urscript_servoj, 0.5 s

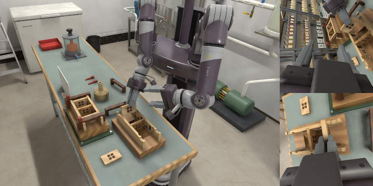R joints -41 -3 83 74 68 -16 -14, 412 39 140, 55 13 -82, -19 -94 -28, 11. L joints 30 45 6 106 -116 -79 -63, 442 184 276, 17 -92 -35, -13 33 -93, 62. Torso joints 832. Base. Camera 982 615 782, -60 -55 -58, -69 72 3
servoj([-0.7162, -0.0478, 1.4567, 1.2933, 1.1878, -0.2879, -0.2522]) # right
rq_move(226) # right
servoj([0.5250, 0.7854, 0.1038, 1.8435, -2.0252, -1.3714, -1.1082]) # left
rq_move(88) # left
set_torso([0.832])
set_base([0.000, 0.000, 0.0000])

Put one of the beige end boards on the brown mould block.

servoj([-0.7125, -0.0127, 1.4226, 1.3057, 1.2064, -0.2754, -0.2711]) # right
rq_move(255) # right
servoj([0.5251, 0.7863, 0.1036, 1.8424, -2.0253, -1.3718, -1.1077]) # left
